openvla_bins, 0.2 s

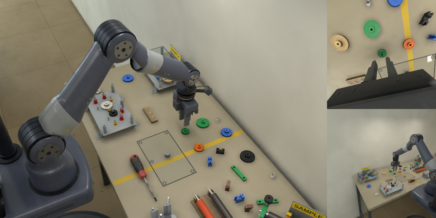R 80 42 1419, -1 72 69, 45 62 -65, 27. Base. Camera 1907, -1 -72 -70

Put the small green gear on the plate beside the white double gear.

133 136 134 128 128 128 62 128 128 128
